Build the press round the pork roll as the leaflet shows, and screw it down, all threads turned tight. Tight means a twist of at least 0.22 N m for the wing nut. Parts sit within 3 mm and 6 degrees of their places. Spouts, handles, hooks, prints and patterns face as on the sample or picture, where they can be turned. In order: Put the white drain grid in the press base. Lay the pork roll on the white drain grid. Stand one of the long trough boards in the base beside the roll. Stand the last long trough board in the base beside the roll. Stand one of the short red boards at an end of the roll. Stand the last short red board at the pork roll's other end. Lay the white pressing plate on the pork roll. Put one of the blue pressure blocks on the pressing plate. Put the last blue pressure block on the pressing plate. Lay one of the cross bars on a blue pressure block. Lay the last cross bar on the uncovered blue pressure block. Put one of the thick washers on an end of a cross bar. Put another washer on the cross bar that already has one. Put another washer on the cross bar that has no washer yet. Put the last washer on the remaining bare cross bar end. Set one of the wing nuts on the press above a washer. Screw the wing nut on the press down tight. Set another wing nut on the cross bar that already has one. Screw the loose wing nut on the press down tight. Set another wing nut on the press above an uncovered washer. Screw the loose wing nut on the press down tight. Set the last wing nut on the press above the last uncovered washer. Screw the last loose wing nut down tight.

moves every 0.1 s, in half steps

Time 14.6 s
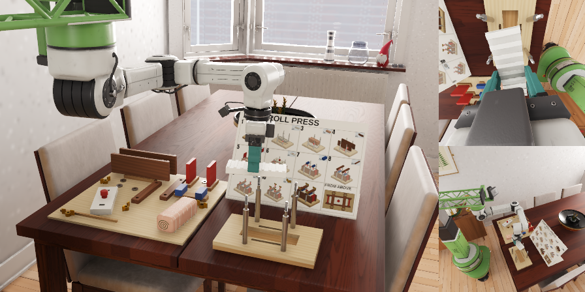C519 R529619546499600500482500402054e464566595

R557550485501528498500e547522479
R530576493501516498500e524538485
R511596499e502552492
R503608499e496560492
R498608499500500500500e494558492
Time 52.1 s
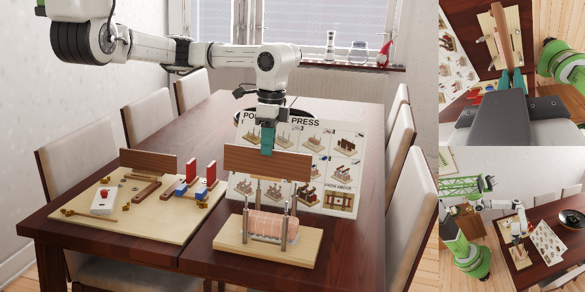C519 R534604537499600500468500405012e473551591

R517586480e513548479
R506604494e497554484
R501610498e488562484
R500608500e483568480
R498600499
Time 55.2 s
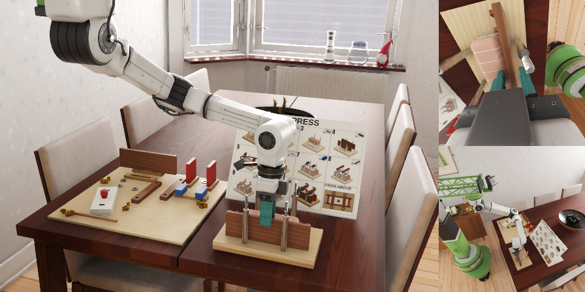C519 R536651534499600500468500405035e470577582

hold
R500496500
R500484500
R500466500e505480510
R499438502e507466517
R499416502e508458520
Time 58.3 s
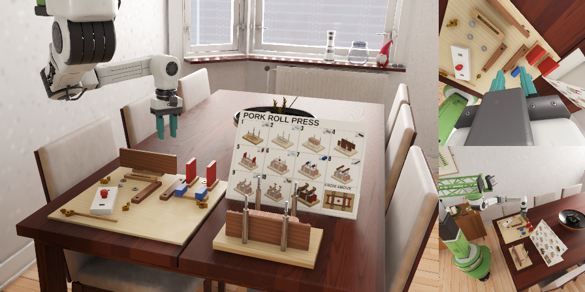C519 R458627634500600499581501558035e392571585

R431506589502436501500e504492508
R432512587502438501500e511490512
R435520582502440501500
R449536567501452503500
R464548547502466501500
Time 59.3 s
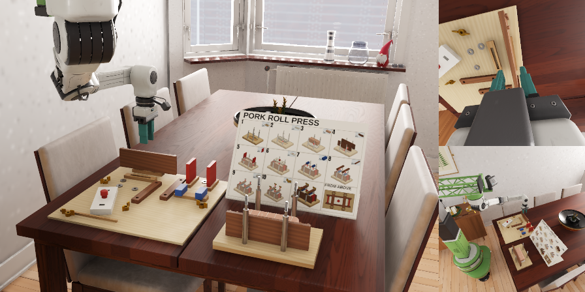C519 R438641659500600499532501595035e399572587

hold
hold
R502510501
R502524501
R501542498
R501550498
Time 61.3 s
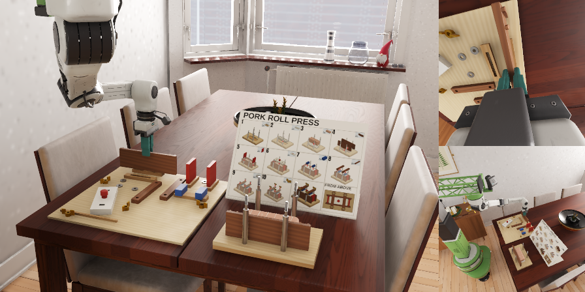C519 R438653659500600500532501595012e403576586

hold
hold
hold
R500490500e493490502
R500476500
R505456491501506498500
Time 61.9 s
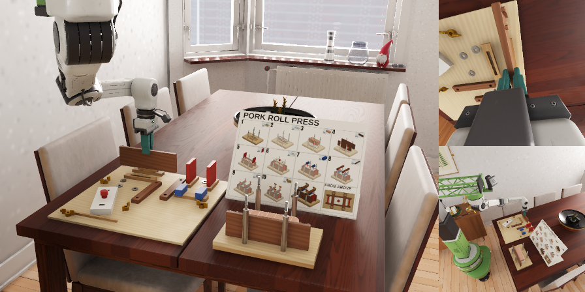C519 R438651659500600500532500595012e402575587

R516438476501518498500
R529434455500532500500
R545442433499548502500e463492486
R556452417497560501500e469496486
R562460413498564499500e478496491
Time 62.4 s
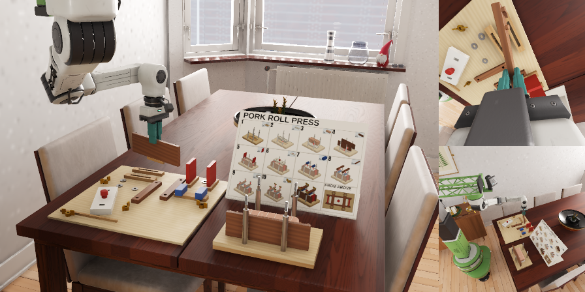C519 R449636643500600500566500575012e393573584

R564466412498566499500e487496496
R566468412498566499500e496494501
R568468413500566500500e504494506
R570468413500566500500e513490513
R570468413498568499500e521486519
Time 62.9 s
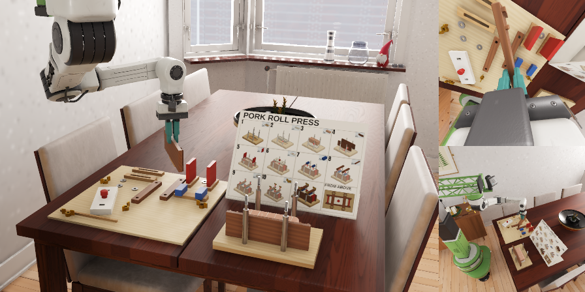C519 R467627621500600501597500525012e392572584

R571468416497566501500e528484524
R573468418500566500500e540486526
R575468419500566500500e548482528
R574468421500566500500e555480531
R576468422500566500500e565478532
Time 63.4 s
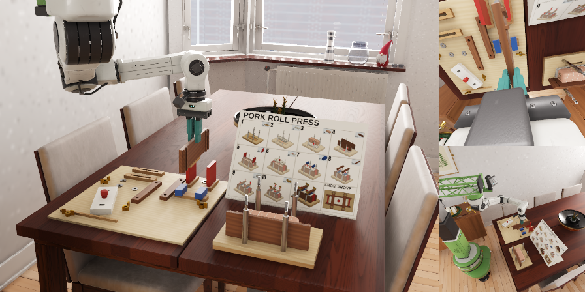C519 R486619599500600501593501464012e403567591

R578468422498566499500e574476532
R579468425500566500500
R580468427500566500500
R580468427500566500500
R582468428498564499500
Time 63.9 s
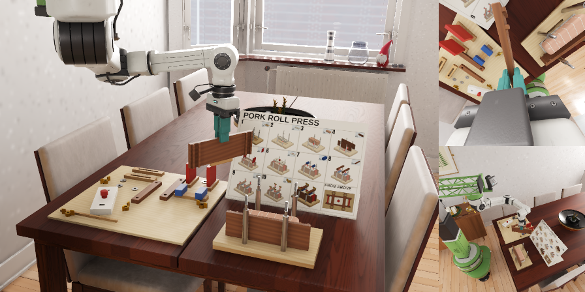C519 R507611580499600501556501417012e425561598

R584468430500564500500e602472510
R584468430501566498500e604466504
R586472431501566498500e606468497
R585478433500564500500e605474488
R586486435500564500500e604480479
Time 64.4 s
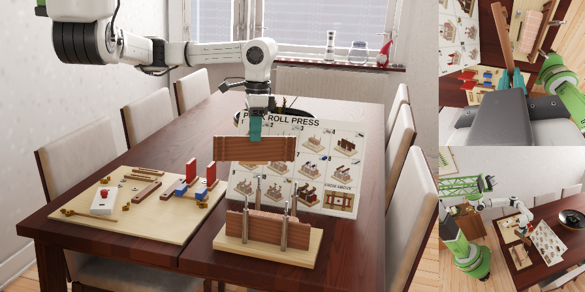C519 R530604562500600501499501400012e453554598

R577502443498558499500e588492474
R564526453499546497500e570506472
R543552470501532498500e543518478
R522576484501516498500e518534483
R508594496500506500500e501546485
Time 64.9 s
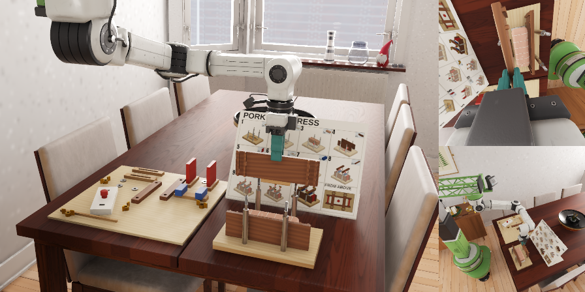C519 R542617553500600500468500405012e469556592

R500604500e493554483
R498606499e491554482
R498598499e493548483
R500580500e497538484
R500556500
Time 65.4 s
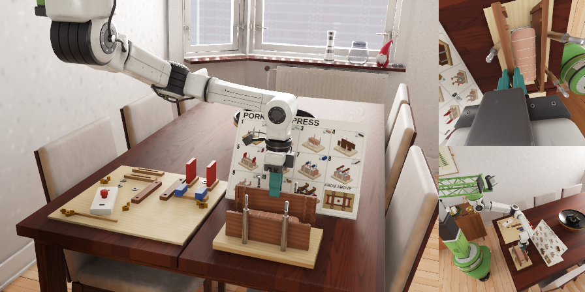C519 R542640553500600500468500405012e468569587

R498532499
R498512499
hold
hold
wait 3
R502508501
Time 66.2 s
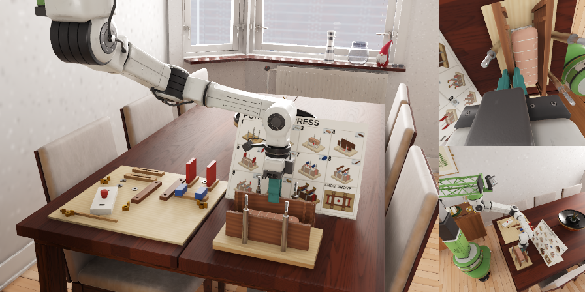C519 R542645553500600500468500405012e468571586

R502518501
R500524500
R500522500
R500518500
R501512498
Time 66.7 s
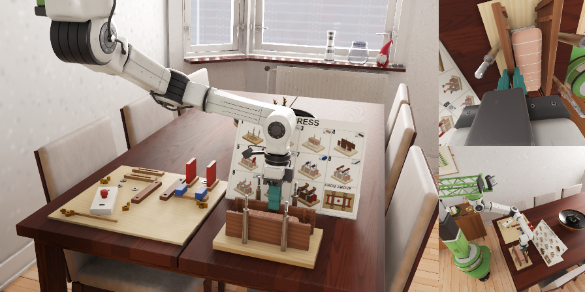C519 R542651553500600500468500405012e468574585

R500506500
R500502500
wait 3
R500498500500500500523
hold
hold
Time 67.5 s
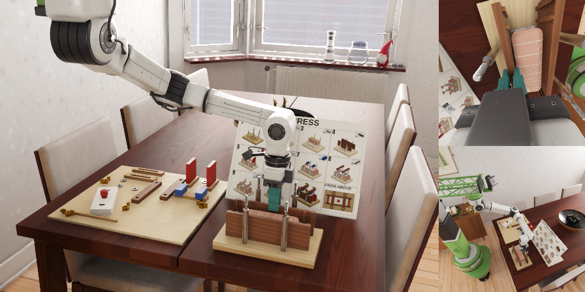C519 R542651553500600500468500405012e468575584

hold
hold
hold
hold
hold
R499492497
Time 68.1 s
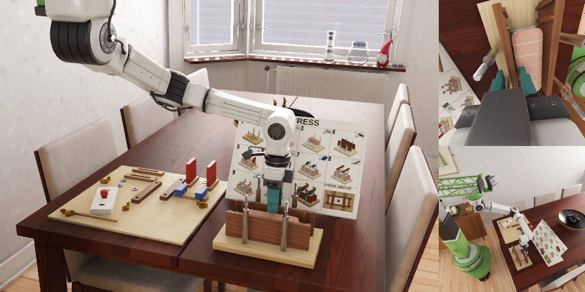C519 R542651553500600500468500405035e468574584

R501478498
R500454500
R500428500e502462520
R499410502e501452523
R499408504500498500500e501454521
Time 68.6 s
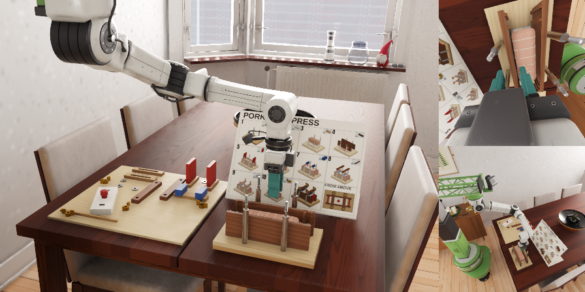C519 R542637553500600500468501405035e468568588

R489420515500492500500e489462522
R474440534500482500500
R459462556500470500500
R444482574500460500500
R436496586500454500500e414502525
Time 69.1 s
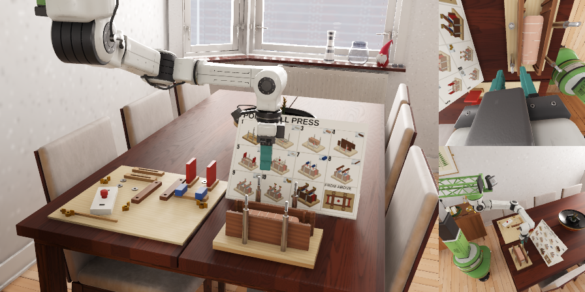C519 R534623564501600501488501401035e457562594

R433504590500454500500e412502520
R433510590499454502500e414506512
R434510588499452502500e418508507
R436510588500452500500e421506504
R435510590500454500500e424504501
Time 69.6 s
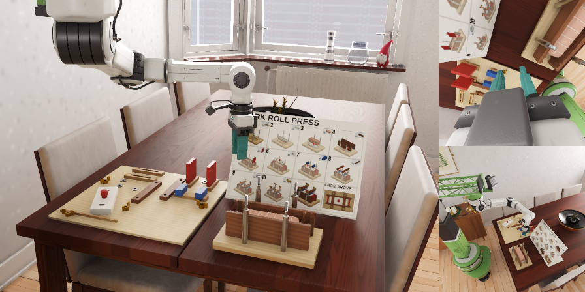C519 R517625588500600500531500405035e435563598

R433508590500454500500
R434508588500452500500
R435508590500452500500
R435510590499454502500e452502493
R433510590499454502500e456496494
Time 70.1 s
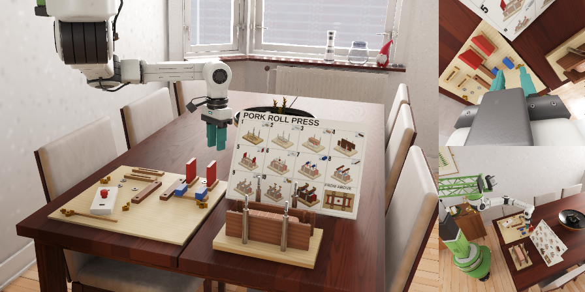C519 R499628612500600500568500427035e418565596

R434510588500454500500e462498494
R436514588502454501500e467504491
R438520587502454501500e477504493
R444532574500460500500e485508493
R456546557500470500500
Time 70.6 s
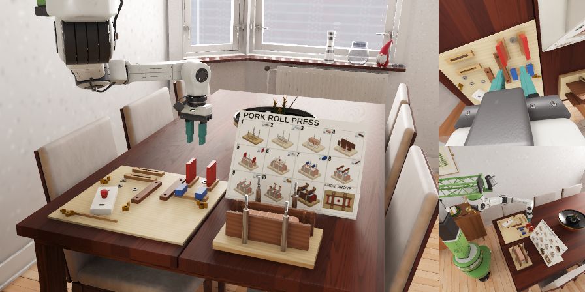C519 R483633634500600499592500460035e411566594

R474550536502480501500
R489544515
R499530504
R500514500
hold
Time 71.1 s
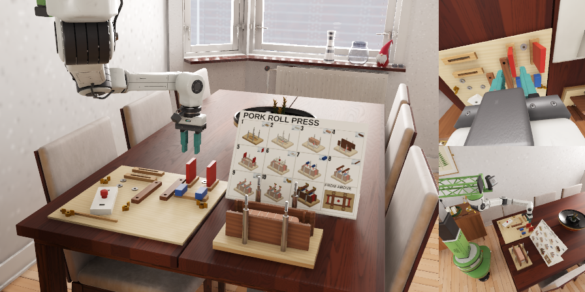C519 R479643639500600500595500469035e412570593

hold
hold
hold
R503510499
R503526499
R501542498
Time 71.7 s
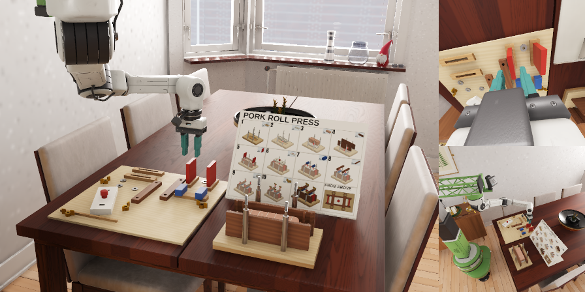C519 R479646639500600500595500468035e413571592

R498548499
R500544500
R501534498
R500518500
hold
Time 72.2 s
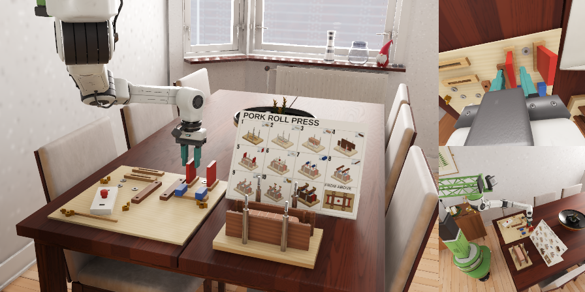C519 R479655639500600500595500468035e415576590

hold
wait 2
R500498500500500500466
Re501492504
hold
hold
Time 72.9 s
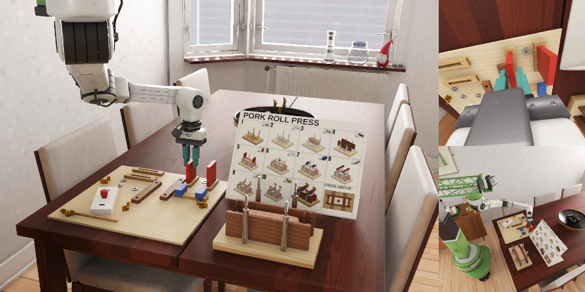C519 R479655639500600500595500468018e415575591

R501500498
hold
hold
hold
R500492500
R500476500
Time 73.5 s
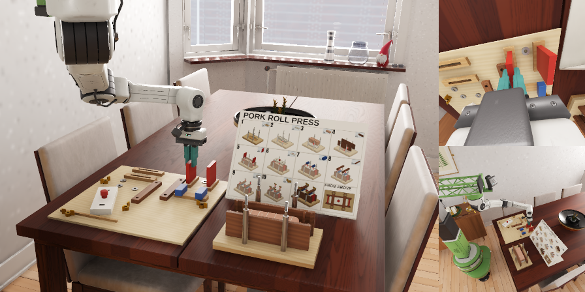C519 R479655639500600500595500468011e415575591

R501452496
R505426491
R514410482
R527408469e491462516
R539416452e499464516
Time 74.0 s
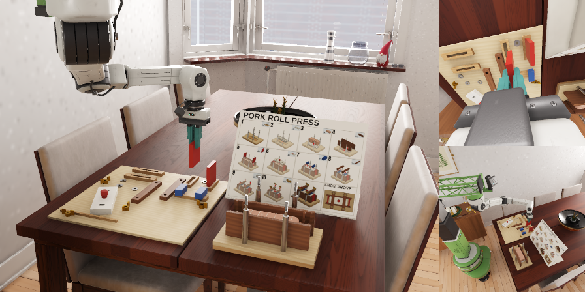C519 R483634634500600501595500468011e411568593

R548424438e510472514
R556434430e520482511
R563444424e530486512
R565454418e541492511
R567460417e545492510
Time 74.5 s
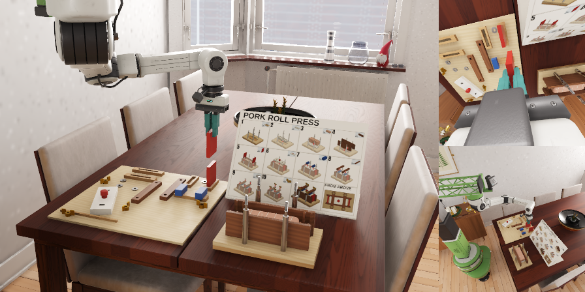C519 R499618614500600500595500468011e417563597

R570466415e554494509
R570472413e561498507
R571476412e566498505
R569478411
R570478413
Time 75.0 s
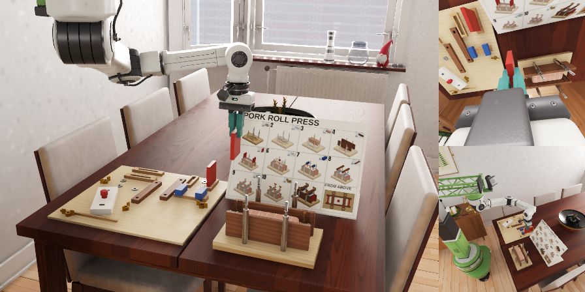C519 R517612591500600500595501468011e434562598

R570478413
R570478413e583494491
R569478411e586490488
R569480411e588490482
R571484412e590494475
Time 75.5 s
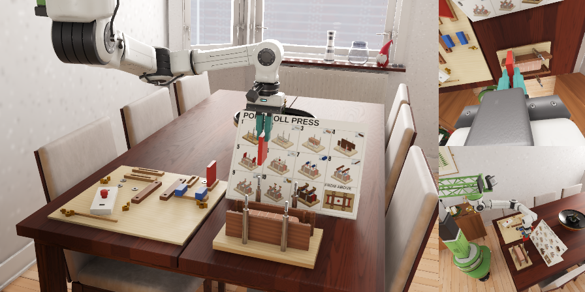C519 R536606568499600500595501468011e457560595

R571490412e590496468
R571496412e590496462
R570506413e585498458
R567518417e578504454
R558534424e566512452
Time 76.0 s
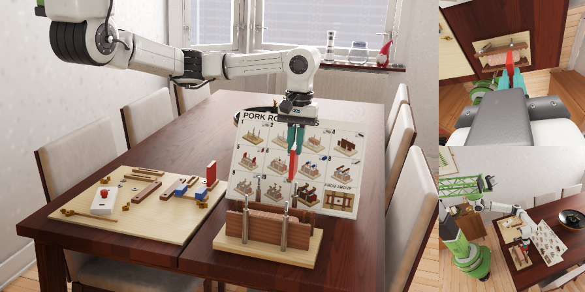C519 R554608545499600500595501468011e480560585

R550548438
R536562455
R523574469
R512570483
R506556494
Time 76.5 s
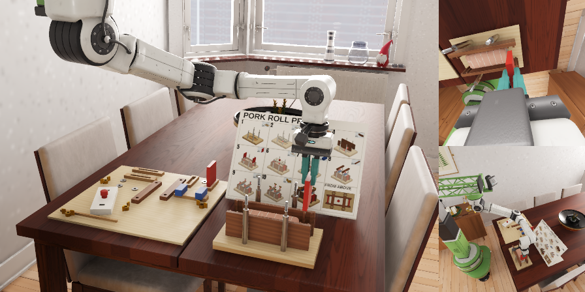C519 R561625536499600500595501468011e489567575

R502534501e497510497
R500514500
hold
hold
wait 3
R500510500
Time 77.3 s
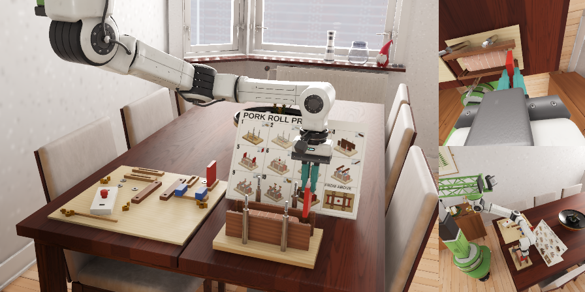C519 R562628536500600500595500468011e488569574

R500522500
R498532499
R500536500
R500552500
R501566498
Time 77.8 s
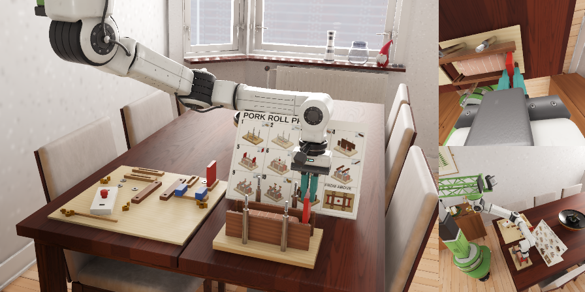C519 R562637536500600500595500468011e488573572

R498564499
R500552500501500498500e497516491
R500534500
R500520500
hold
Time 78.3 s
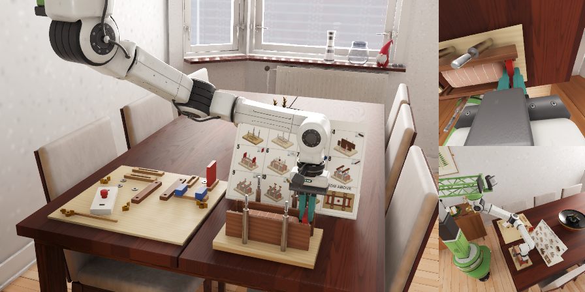C519 R562650536500600500595500468011e487578569

hold
hold
hold
R500500500500500500523
hold
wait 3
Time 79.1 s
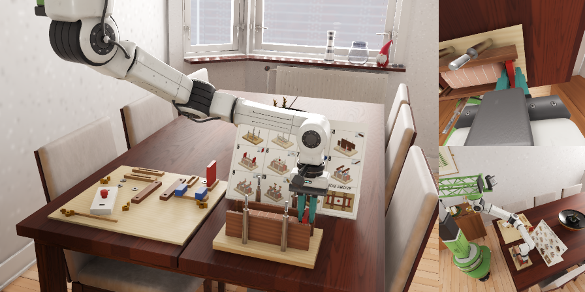C519 R562650536500600500595500468022e487578569

hold
hold
hold
R498496499
R498484499
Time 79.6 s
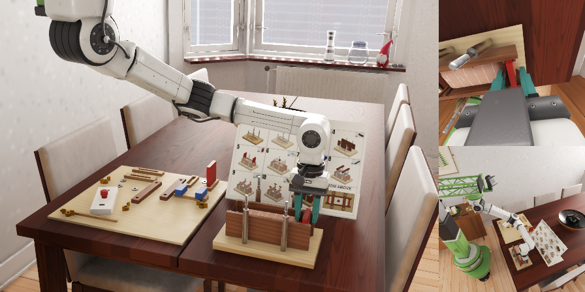C519 R562650536500600500595500468034e487578569

R500468500
R500442500
R500422500
R499412502e508460521
R496416507e505458523
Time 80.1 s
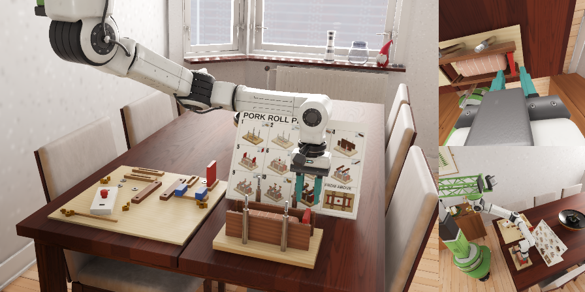C519 R562634536500600500595500468034e487572573

R483432526
R468452546
R452472569
R444488583e430498549
R439502592e424498547
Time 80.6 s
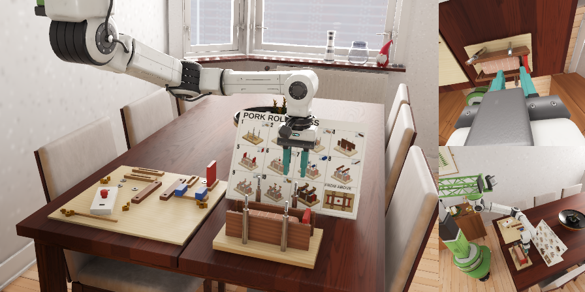C519 R552623550501600500595500468034e476568583

R439506592e421500542
R439508590e421502535
R439508590e423502530
R441510590e425500524
R439508590e426498520
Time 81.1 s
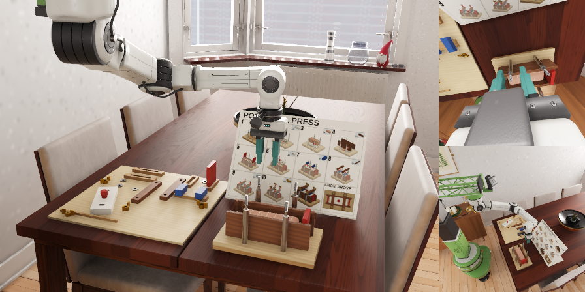C519 R536625574500600500595500468034e455568593

R439508590e431496518
R439508592e432494516
R439508592e437494511
R439508590e441494508
R439508590e446496505
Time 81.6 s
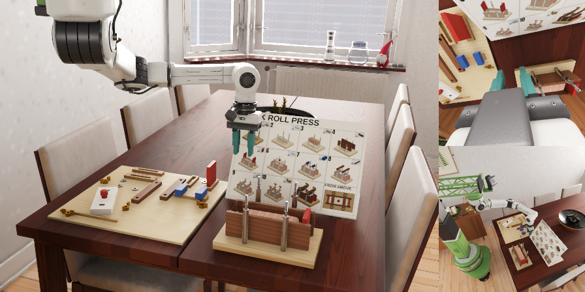C519 R520627598500600500595500468034e437567596

R439508590e450492505
R441508592500500500500e456490505
R441510590e461492502
R442516588e468496500
R443524585e475500498
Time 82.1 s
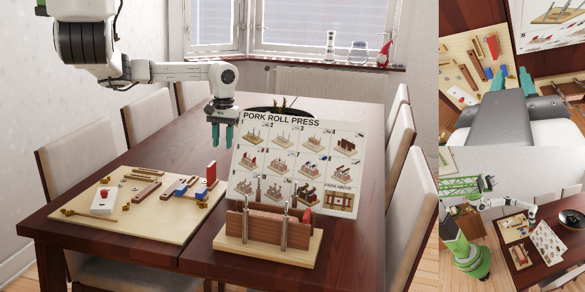C519 R504631622500600500595500468034e426565597

R453540567e487510496
R468550546e497514495
R484548524e504518493
R495536509
R500522500
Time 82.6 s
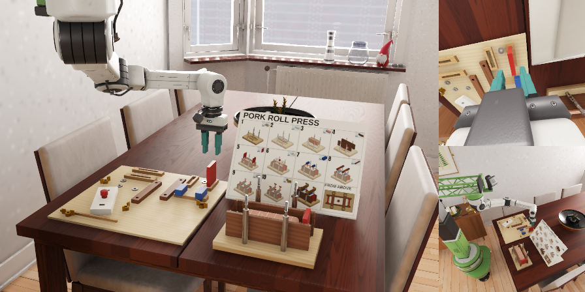C519 R497642633500600500595500468034e425568595

hold
hold
hold
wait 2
R501510498
R501524498
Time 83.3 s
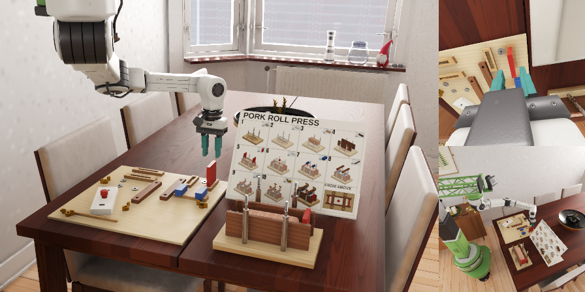C519 R497644633500600500595500468034e425569595

R501542498
R500550500
R500544500
R500532500
R500518500
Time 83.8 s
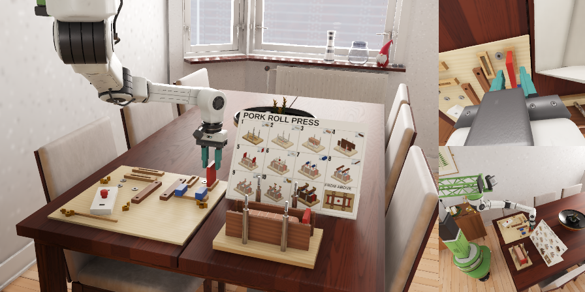C519 R497655633500600500595500468034e428574593

hold
hold
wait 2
R500498500499500502466
hold
hold
